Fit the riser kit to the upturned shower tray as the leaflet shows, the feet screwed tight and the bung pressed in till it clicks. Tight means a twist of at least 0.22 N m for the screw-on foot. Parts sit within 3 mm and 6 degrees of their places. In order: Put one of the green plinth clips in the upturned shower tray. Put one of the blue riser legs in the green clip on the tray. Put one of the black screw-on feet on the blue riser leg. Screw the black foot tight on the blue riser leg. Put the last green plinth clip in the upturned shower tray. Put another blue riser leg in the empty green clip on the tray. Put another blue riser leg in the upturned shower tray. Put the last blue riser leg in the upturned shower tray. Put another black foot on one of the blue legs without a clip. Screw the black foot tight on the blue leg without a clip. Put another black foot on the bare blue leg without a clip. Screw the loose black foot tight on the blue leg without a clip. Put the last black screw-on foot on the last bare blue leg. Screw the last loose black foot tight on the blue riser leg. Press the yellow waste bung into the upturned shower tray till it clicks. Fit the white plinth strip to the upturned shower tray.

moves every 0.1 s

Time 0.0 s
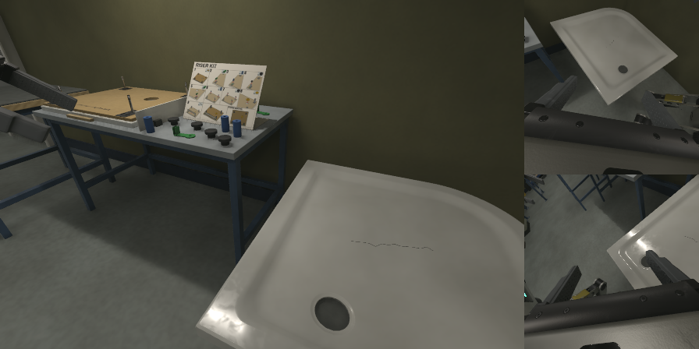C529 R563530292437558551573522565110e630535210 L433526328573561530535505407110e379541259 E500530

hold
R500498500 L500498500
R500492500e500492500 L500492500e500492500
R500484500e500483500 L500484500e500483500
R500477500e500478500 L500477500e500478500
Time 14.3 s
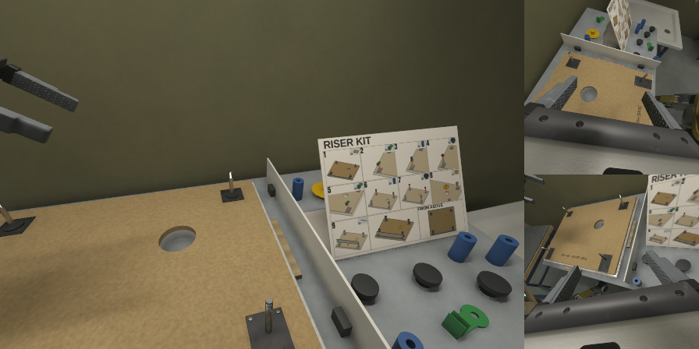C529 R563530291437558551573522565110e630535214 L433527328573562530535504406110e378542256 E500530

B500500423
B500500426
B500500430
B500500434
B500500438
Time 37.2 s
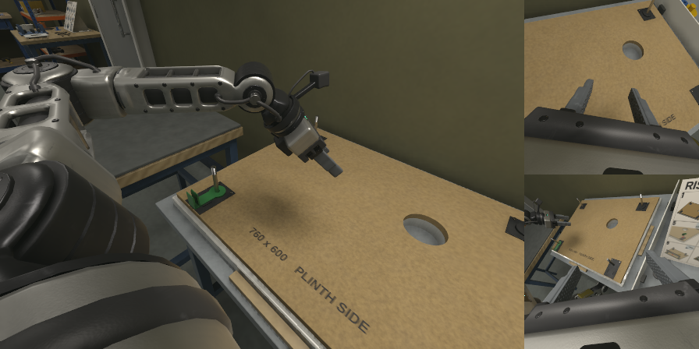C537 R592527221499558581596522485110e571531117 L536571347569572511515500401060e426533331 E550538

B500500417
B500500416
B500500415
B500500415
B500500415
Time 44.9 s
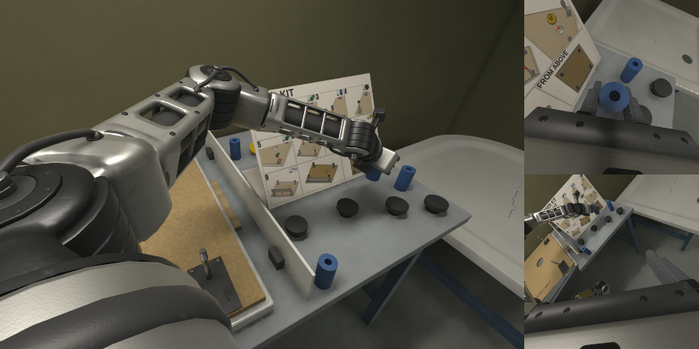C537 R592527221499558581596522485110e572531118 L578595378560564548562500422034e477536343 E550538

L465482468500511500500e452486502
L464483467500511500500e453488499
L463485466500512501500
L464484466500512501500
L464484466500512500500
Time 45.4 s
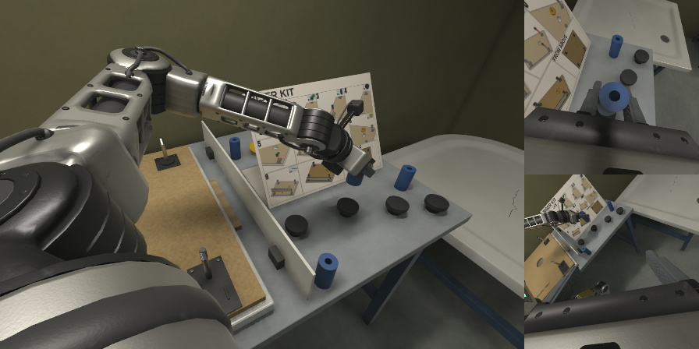C537 R593527221499558581596522485110e572531118 L559585360568564535544501410034e451531342 E550538

L463484466499512500500
L463484467499512500500
L464484467500512500500
L465485467500511500500
L472488474500509500500
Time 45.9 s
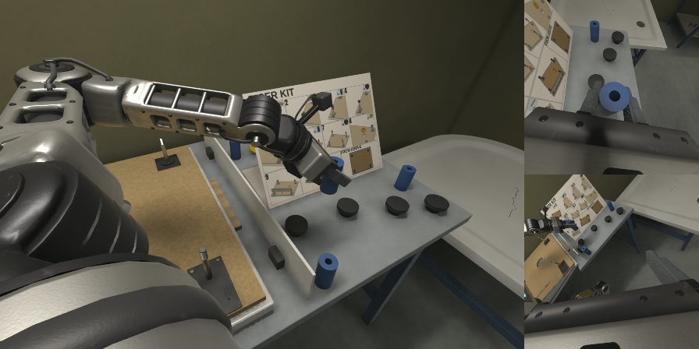C537 R592527221499558581596522485110e572531118 L539576342574564519525500403034e426534331 E550538

L481491482500506500500
L491496491
L497499497500501501500
hold
L500500501500501500500
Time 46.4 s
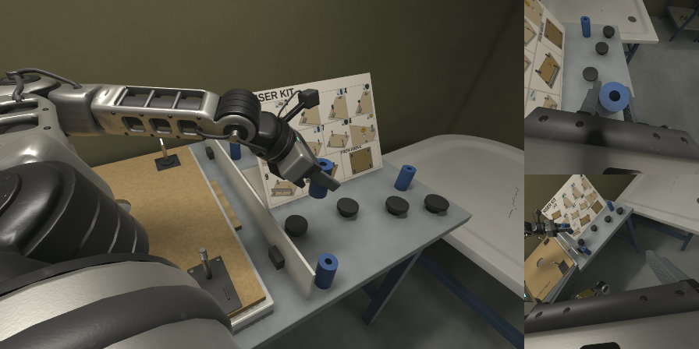C537 R592527221499558581596522485110e572531118 L534574337575564515519501402034e420536327 E550538

hold
hold
hold
B500500503
B500500508
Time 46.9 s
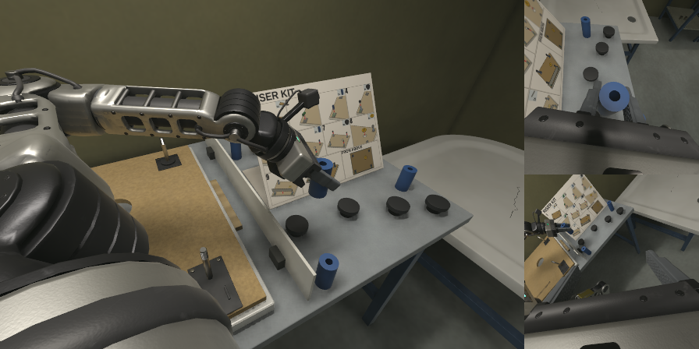C537 R592527221499558581596522485110e571531118 L534574337575564514518501402034e421536327 E550538

B500500514
B500500520
B500500526
B500500532
R500500501 L499500500 B500500537
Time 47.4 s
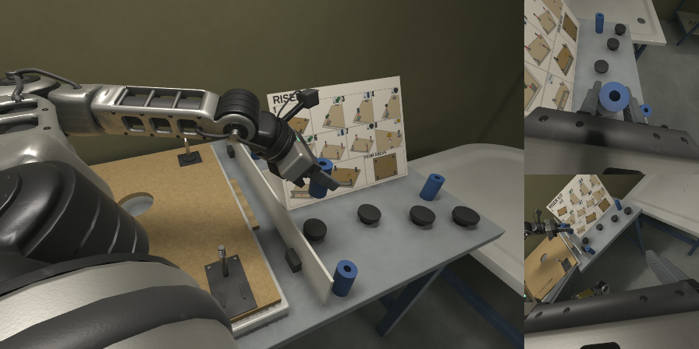C537 R593527221499558581596522485110e570531117 L534574337575564514518501402034e422536328 E550538

B500500542
L500500500500499500500 B500500547
L500500500 B500500552
B500500557
B500500561
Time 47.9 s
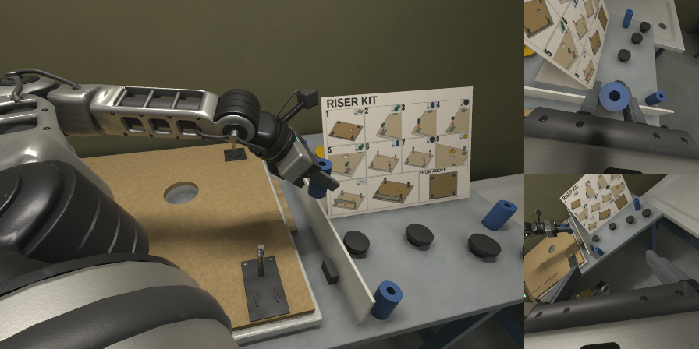C537 R593527221499558581596522485110e570531116 L533574337575564515519501402034e423536329 E550538

B500500565
B500500568
B500500571
B500500575
L499500500 B500500578
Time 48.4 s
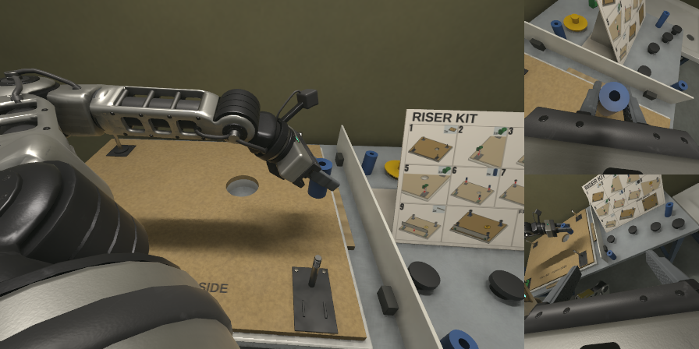C537 R593527221499558581596522485110e569531116 L533574337575564515519501402034e423536329 E550538

B500500580
B500500581
B500500583
R500500501 B500500584
B500500585
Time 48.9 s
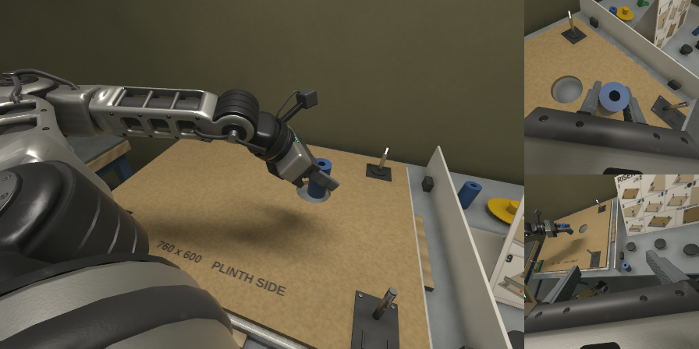C537 R593527221499558581596522485110e569531116 L533574337575564515519501402034e423536329 E550538

B500500585
B500500585
B500500584
B500500583
B500500582
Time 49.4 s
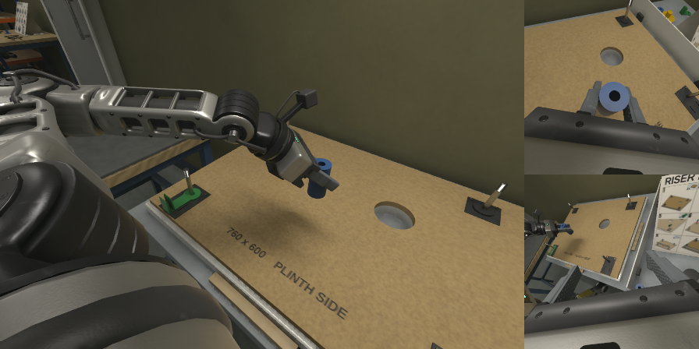C537 R593527221499558581596522485110e572531118 L533574337575564515519501402034e420536327 E550538

B500500581
B500500578
B500500575
R500500499 B500500572
B500500569
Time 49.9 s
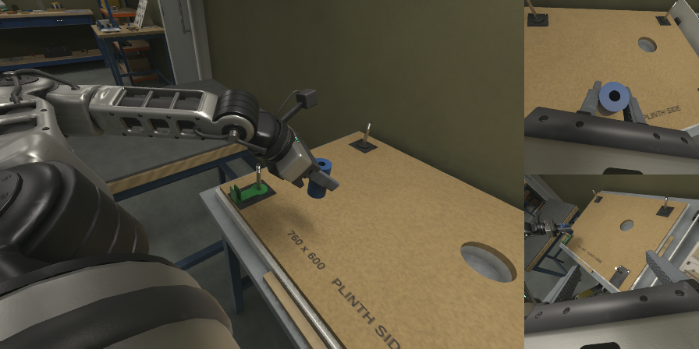C537 R593527221499558581596522485110e570531116 L533574337575564515519501402034e423536329 E550538

B500500566
B500500562
L501500500 B500500557
B500500553
B500500548
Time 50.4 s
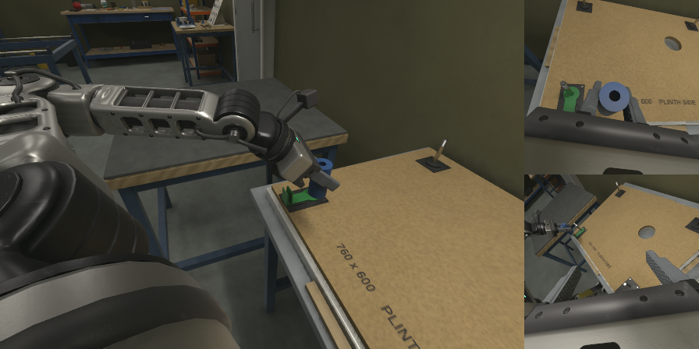C537 R593527221499558581596522485110e570531117 L534574337575564515519501402034e422536328 E550538

B500500543
B500500538
R500500499 B500500533
B500500527
B500500521
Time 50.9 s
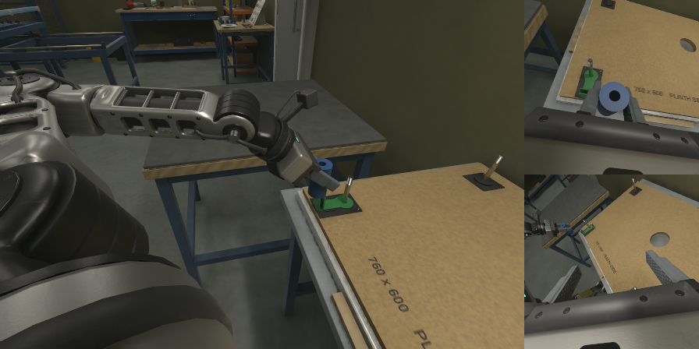C537 R593527221499558581596522485110e571531117 L534574337575564515519501402034e421536327 E550538

L501500500 B500500515
R500500499 B500500509
hold
hold
hold
hold
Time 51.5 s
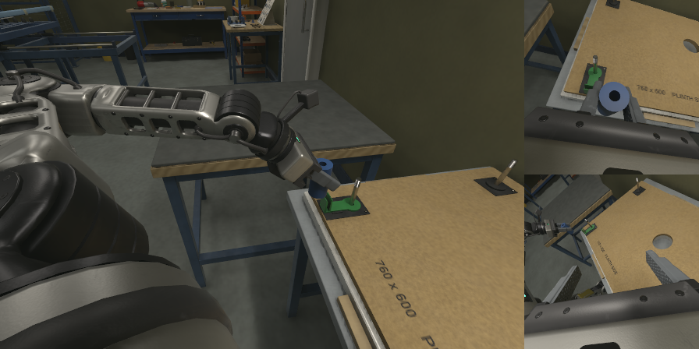C537 R592527221499558581596522485110e572531118 L534574337575564515519501402034e420536327 E550538

L509500505
L519500512
L531501519
L540501525
L544501527
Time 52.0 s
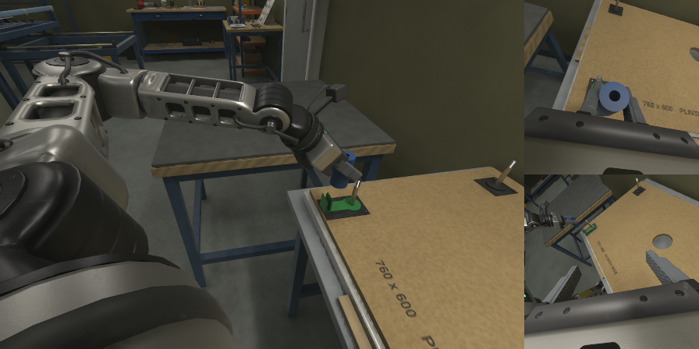C537 R593527221499558581596522485110e572531118 L546574345575565515519500402034e433532336 E550538

L543501526
L532505520500500500500e533491511
L519509512e520495506
L508509506
L502510502
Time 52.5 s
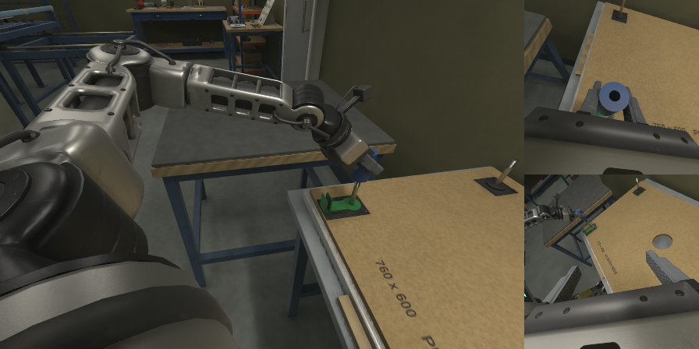C537 R593527221499558581596522485110e572531118 L561578354575565515519500402034e449529341 E550538

L500508501
L500505500
hold
hold
hold
L500507500
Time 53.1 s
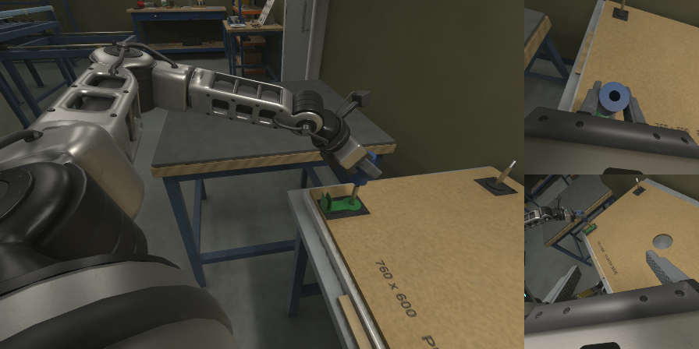C537 R593527221499558581596522485110e572531118 L561580354575565515519500402034e449530342 E550538

L500516500
L500527500
L500534500
L500532500
L499525500
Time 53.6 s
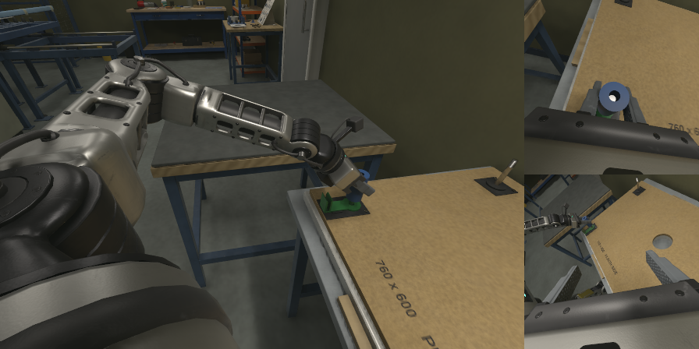C537 R593527221499558581596522485110e572531118 L561594354575565515519500402034e452535342 E550538

L499516500
L500508500
hold
hold
L500501500500500500526
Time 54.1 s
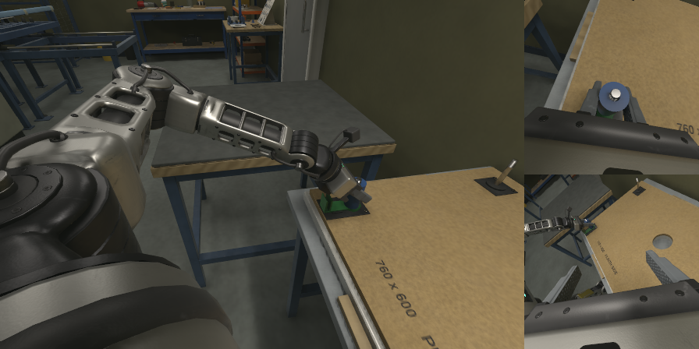C537 R593527221499558581596522485110e572531118 L561599354575564515519500402034e453537343 E550538

hold
hold
L500500500
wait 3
L493492498500500500516
L485483497
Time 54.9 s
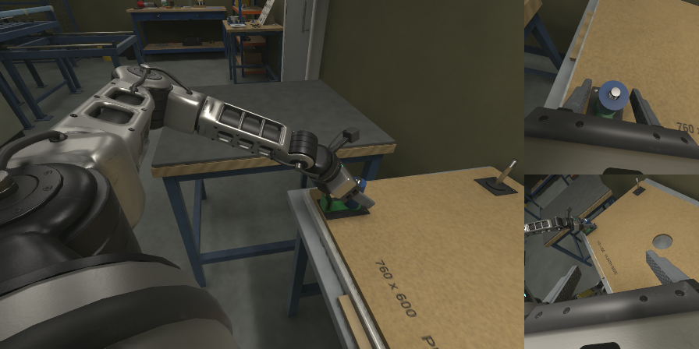C537 R592527221499558581596522485110e572531118 L560598354575564515519500402077e451537342 E550538

Re500501500 L478471497e473486493
L477462496
L483453496
L491451496500501501500
L503463489500502506500
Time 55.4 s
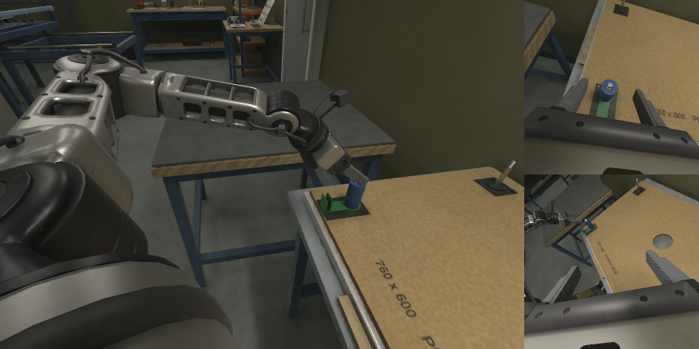C537 R593527221499558581596522485110e572532118 L550577352575565515519501402076e438531338 E550538

L513479481499503511500
L521492473499504515500e539480511
L523500469499505517500e548478510
L523503467499505518500e553477506
L523503467499505518500
